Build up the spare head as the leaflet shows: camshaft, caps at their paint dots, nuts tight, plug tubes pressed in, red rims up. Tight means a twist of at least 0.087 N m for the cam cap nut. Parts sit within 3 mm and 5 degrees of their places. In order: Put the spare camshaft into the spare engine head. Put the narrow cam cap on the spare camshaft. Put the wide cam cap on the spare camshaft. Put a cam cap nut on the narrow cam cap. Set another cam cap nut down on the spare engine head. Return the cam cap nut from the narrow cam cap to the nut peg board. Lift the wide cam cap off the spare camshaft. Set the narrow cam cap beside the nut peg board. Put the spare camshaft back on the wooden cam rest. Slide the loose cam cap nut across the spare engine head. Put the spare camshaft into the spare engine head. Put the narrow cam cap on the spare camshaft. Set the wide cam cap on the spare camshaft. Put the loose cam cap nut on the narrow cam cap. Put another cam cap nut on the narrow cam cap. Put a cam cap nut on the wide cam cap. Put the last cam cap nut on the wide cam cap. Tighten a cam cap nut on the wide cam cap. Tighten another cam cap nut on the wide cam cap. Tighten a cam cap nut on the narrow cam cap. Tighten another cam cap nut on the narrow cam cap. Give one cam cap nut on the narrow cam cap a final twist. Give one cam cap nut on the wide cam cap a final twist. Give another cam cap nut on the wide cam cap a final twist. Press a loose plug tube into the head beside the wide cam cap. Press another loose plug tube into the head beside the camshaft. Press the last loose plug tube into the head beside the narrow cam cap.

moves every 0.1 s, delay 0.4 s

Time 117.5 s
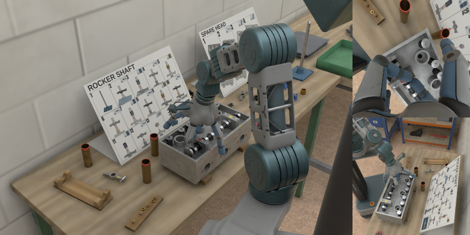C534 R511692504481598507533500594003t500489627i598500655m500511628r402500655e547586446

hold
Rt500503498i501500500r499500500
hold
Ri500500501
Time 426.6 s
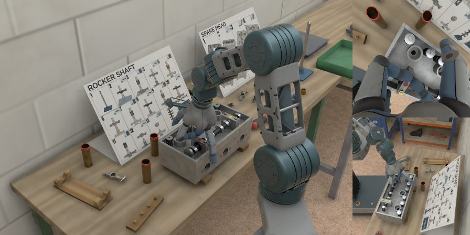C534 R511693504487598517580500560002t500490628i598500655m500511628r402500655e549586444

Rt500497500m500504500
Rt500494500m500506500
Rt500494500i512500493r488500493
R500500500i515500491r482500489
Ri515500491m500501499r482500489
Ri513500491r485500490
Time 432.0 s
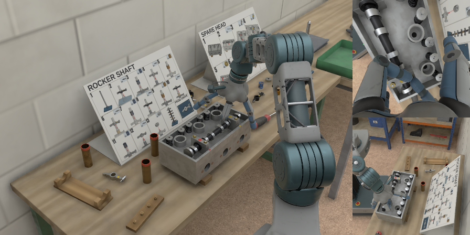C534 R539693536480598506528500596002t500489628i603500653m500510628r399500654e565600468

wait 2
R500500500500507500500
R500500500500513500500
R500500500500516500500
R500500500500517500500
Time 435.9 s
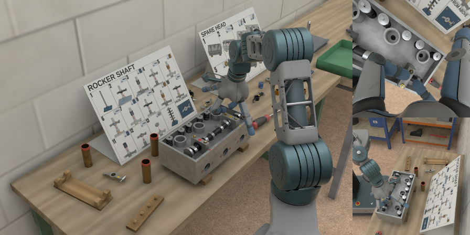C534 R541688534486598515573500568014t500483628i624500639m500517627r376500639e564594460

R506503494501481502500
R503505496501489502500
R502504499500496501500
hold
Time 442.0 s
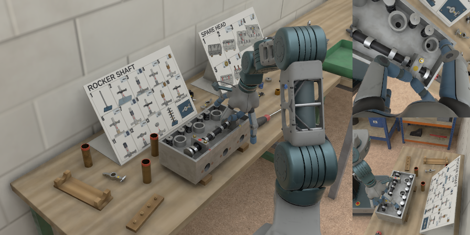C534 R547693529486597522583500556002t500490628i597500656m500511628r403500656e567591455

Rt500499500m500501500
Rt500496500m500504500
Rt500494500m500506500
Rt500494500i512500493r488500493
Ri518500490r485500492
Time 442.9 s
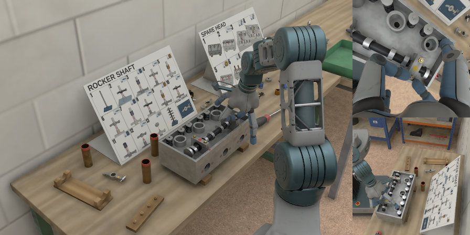C534 R547693529486597522583500556014t500484628i606500651m500516628r395500651e567591455

Rr495500496
hold
R500498500
R500489500i501500499
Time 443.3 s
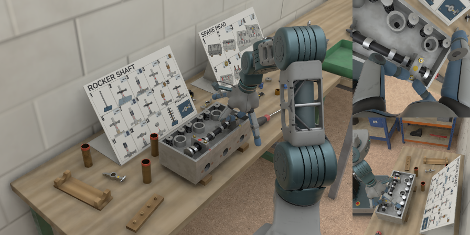C534 R547693529486597522583500556015t500483628i621500641m500517628r379500641e567591455

R500478500
R500476500
R500480500
R500489500
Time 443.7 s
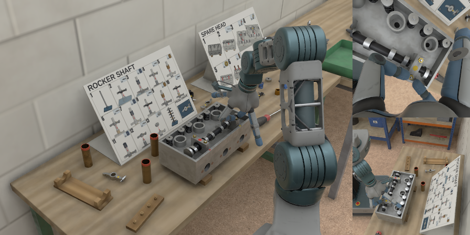C534 R547691529486597522583500556015t500483628i624500639m500517628r376500638e567590454

hold
hold
hold
Rt500498503i499500501m500502503r501500501
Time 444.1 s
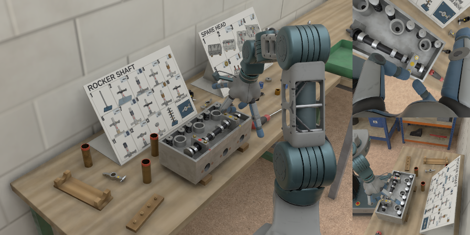C534 R547683529486597522583500556015t500483628i624500638m500517628r376500638e567588451

Rt500484519i492500507m500516519r508500507
Rt500459531i481500514m500545532r519500514
Rt500434525i474500517m500564527r526500517
Rt500441510i476500513m500559512r523500513
Rm500537500r515500507
Rt500486497i493500503m500520496
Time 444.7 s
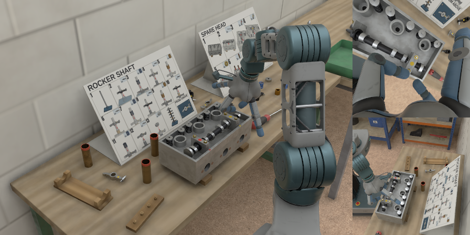C534 R547683529486597522583500556031t500474640i620500641m500524639r380500642e567588451

Rm500509498
hold
R497495499501498500500t500512500i487500501m500489500r512500500
R492485496502495500500t500512500m500488500r512500500
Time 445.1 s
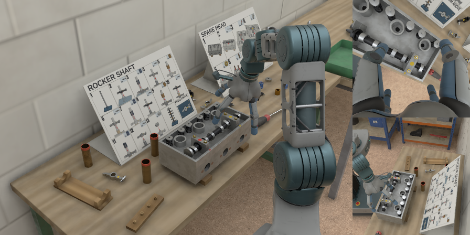C534 R547683529486597522583500556159t500409658i595500656m500587659r405500657e567588451

R479481489504487499500t500511500i488500500m500489500r511500500
R461486481508477497500t500510499i490500499m500490499r511500499
R450491475510470496500t500511500i490500500m500490500r511500500
R447493472511469496500t500511500i489500500m500490500r511500500e494493474
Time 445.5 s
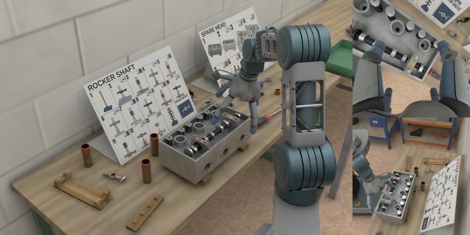C534 R546680528485596523581499559149t500416658i585500658m500584658r415500658e567588449

R448495470512471496500t500512500i489500500m500489500r512500500
R449496469512475497500t500511500i489500500m500489500r512500500
R449497467512480499500t500511500i489500500m500490500r511500500
R451499465512485501500t500512500i489500500m500489500r512500500
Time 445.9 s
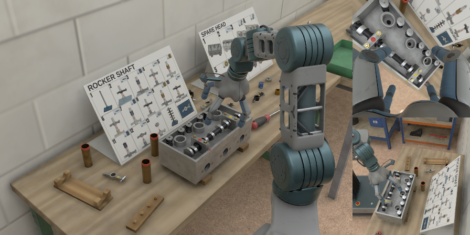C534 R529676520480594528556488582128t500427658i575500658m500574658r426500658e564584439

R453501463511490503500t500512500i489500500m500489500r512500500
R453503461510494505500t500512500i489500500m500489500r512500500
R455508460511496506500t500512500i488500500m500488500r512500500e496500491
R458515461513497508500t500506500i488500500m500488500r512500500e490500502
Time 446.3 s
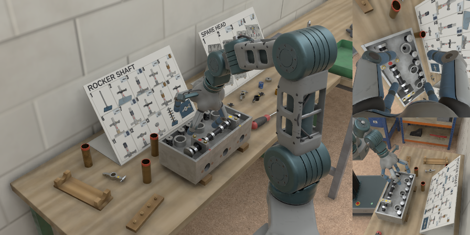C534 R507674506472589537525470592102t500441658i562500658m500562658r439500658e562582428

R466524467512498509500t500505500i494500500m500493500r506500500e475501511
R475533476510499508500i494500500m500494500r505500500e459506513
R485534487507499506500t500504499i496500499m500496499r504500499e456511510
R492527497t500507498i490500497m500490497r510500497e468513507
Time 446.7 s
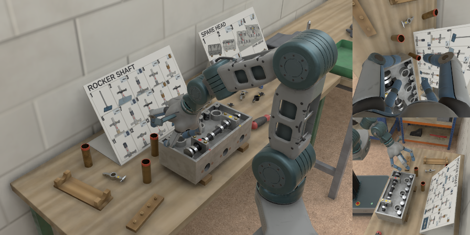C534 R486677487460577550521454587071t500457658i547500658m500548658r455500658e559582424

R496517503t500500499i498500500m500498500r501500500
Rt500498500
Rt500496501r496500501
Rm500501500
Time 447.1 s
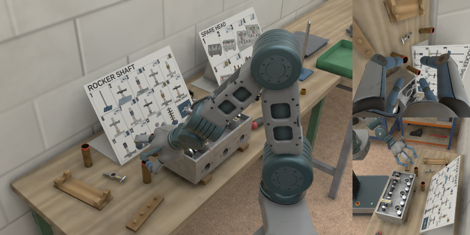C534 R478689480453568557523448582063t500460657i542500658m500542658r460500657e543586428

hold
hold
R495508507
R490515513e485512510
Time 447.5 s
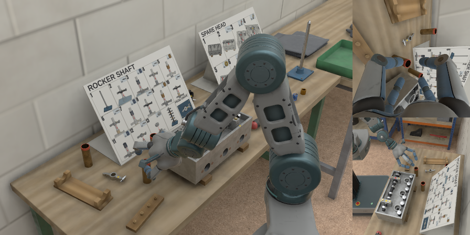C534 R478691481453567557524448582061t500460657i540500658m500540658r461500657e541587429

R488518516
R489516515
R490514513
R491512510
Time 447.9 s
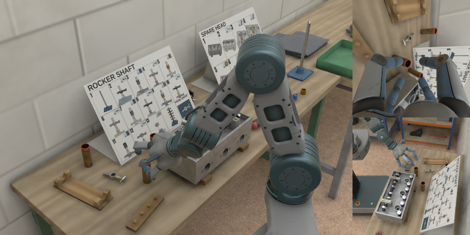C534 R476694483453568557524448582062t500459657i540500658m500540657r460500657e537589431

R496507506
hold
R500500500
Rt500506500i493500499m500494500r505500500
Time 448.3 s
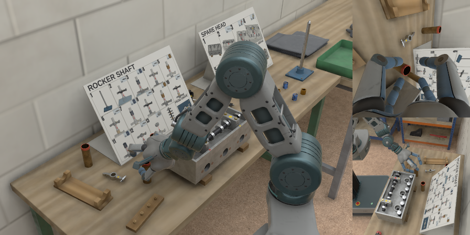C534 R471701489453568557524448582062t500459657i540500658m500540657r460500657e530594435

Rt500512500i487500499m500488500r512500500
Rt500512500i487500500m500488500
Rt500512500i488500500m500488500r512500500
Rt500501499i500500499m500499499r502500499
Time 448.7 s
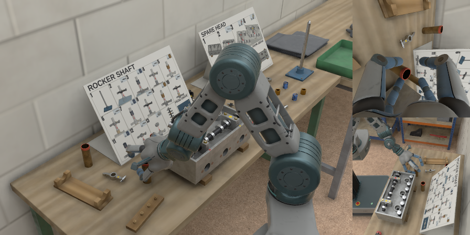C534 R471702490453568557524448582060t500460657i539500658m500539657r461500657e529595436

Rt500502498i498500498m500497498r506500497
Rt500505496i495500496m500495496r511500494
Rr511500495
Rt500508498i494500498m500494498
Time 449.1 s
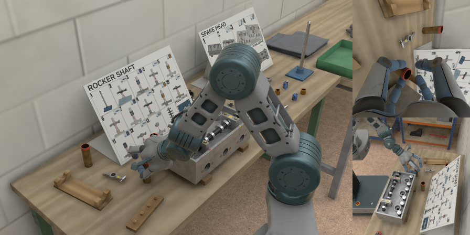C534 R471702490453568557524448582037t500470658i526500657m500527657r468500659e529595436

Rt500507498r510500497
hold
hold
R500485500t500508497i497500499m500497499r513500495
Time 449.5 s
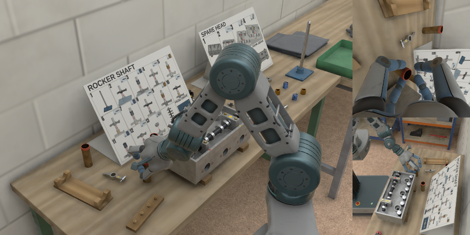C534 R471702490453568557524448582033t500470657i522500654m500522654r470500657e529595436

R500469501t500513495i491500496m500491496r520500492
R502454503500502500500i490500495m500490495r521500491
R504446507499503500500t500513495
R508443515499507500500i497500498m500497498
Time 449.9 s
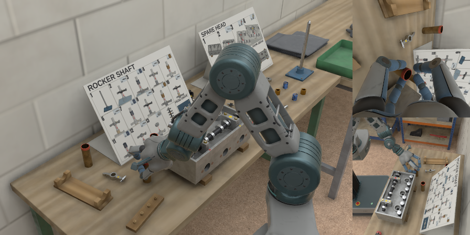C534 R470700490453568557524448582030t500470657i520500654m500520653r470500657e531594435

R515447525498511499500
R524459535498513499500
R532471541499513499500
R538482545500512499500
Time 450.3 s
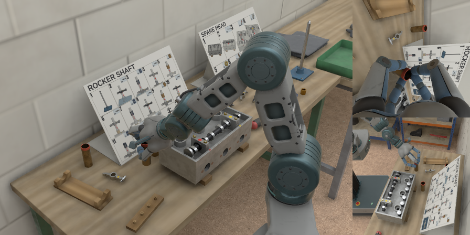C534 R473678493456568559528448581021t500471657i512500650m500512650r470500657e547585431

R540490545500511499500
R543495543500511500500
R545496541501510500500
R548498539502509500500e513504511
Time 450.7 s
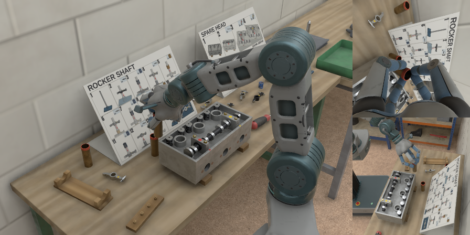C534 R485665510468570564542450576021t500471657i512500650m500512650r470500657e555584431

R549499537502508500500e515505512
R551500535501508501500
R550501533501508501500
R547503530501507500500
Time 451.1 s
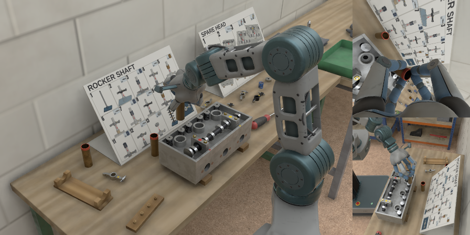C534 R504663529478569569552449568021t500471657i512500650m500512650r470500657e559585435

R541505526501505500500
R526509516501503500500
R512513507501502500500
R502509501
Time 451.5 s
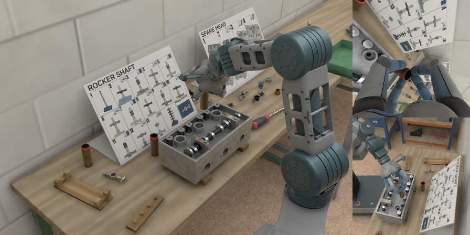C534 R527664546486568572560448561021t500471657i512500650m500512650r470500657e564587441

hold
R500500499
hold
R499501500
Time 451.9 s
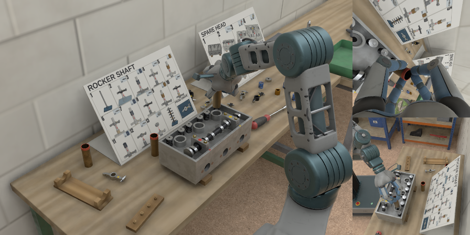C534 R532668549488568573562448559021t500471657i512500650m500512650r470500657e565588444

R500507499501500499500
R500512499
R499512499501500499500
R499510499
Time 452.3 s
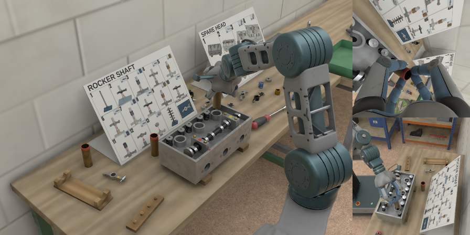C534 R532669549488568573562448559021t500471657i512500650m500512650r470500657e565588445

R500508499500500499500
R500506500
R500506500
R500508500
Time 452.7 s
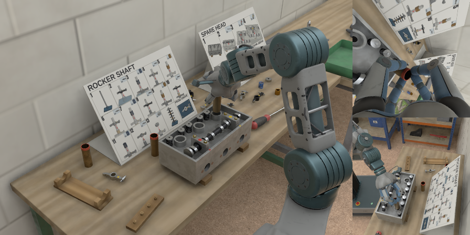C534 R532674548489567573561446558021t500471657i512500650m500512650r470500657e563589446

R500509500
R500509500
R500508499
R500507499
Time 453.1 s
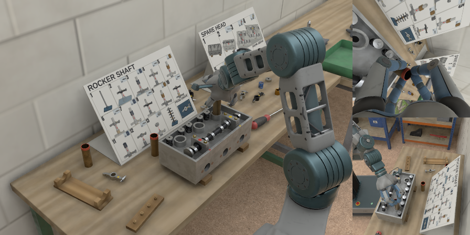C534 R532677549489567573561446558021t500471657i512500650m500512650r470500657e562590448

R500506500
R500507500
R501507500
hold
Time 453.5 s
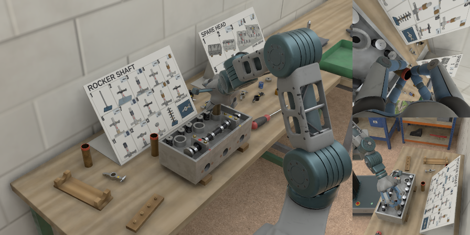C534 R532680548489567574561446558021t500471656i512500650m500512650r470500657e561591449

hold
R500502500
R500498500500500500500
R500498500
R500498500
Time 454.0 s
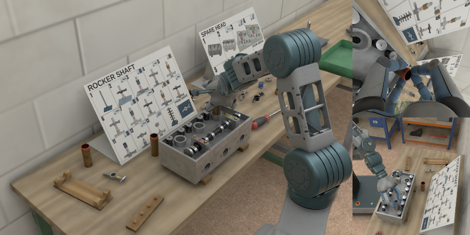C534 R532680548489566574561446558021t500471656i512500650m500512649r471500657e561591450

hold
hold
Rt500506498i499500500m500499500r511500496
Rt500501500i499500500m500499500r501500500
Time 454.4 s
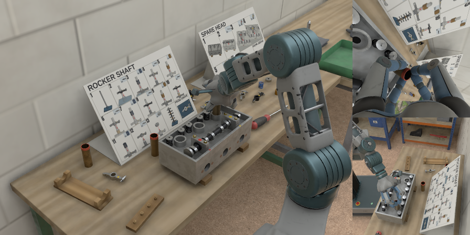C534 R532680548489566574561446558022t500471657i512500650m500512650r470500657e561591449

Rt500498500i502500500m500502500r498500500
Rt500496499i504500500m500504500r496500499
Rt500496499i505500500m500505500r496500499
hold
Ri504500501m500504501r499500500
Rt500500501i511500505m500511505
Rt500500501i514500506m500514506
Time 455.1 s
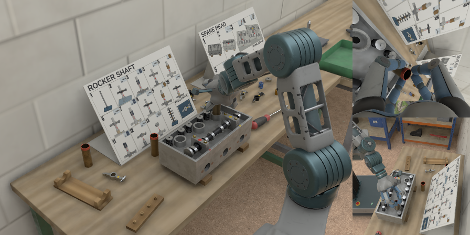C534 R532679548489566574561446558031t500466656i516500650m500516650r465500657e561591449

Ri514500506m500514506r500500501
Rt500499500i510500503m500510503
Ri506500502m500506502
hold
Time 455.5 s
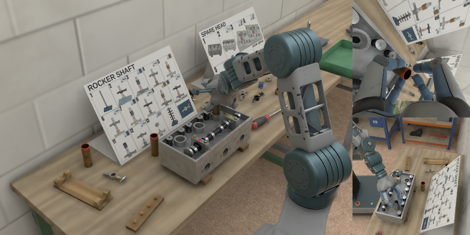C534 R532679548489566574561446558040t500465657i524500654m500524654r465500657e562591449

R501496495i502500501m500502501
R502488486
R498479478499502500500t500495500i506500500m500506500r495500500
R491475472498504501500
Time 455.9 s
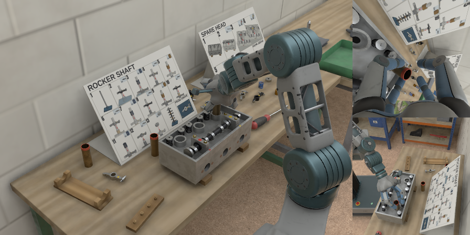C534 R532679548489566574561446558050t500464657i534500657m500534657r465500658e562591449

R477479473496509501500
R460490478493516502500e469500496
R446498482492521502500e450507508
R442502483493524501500e438510512
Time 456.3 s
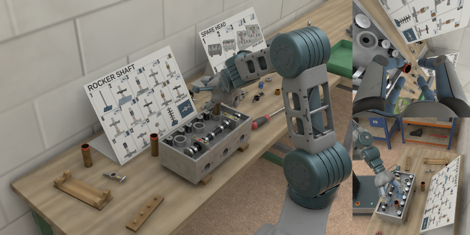C534 R530671538491568573564447556060t500460657i539500657m500539657r461500658e564586440

R442502482495524501500
R443504482497524500500
R444508483498524499500
R443512483499524499500
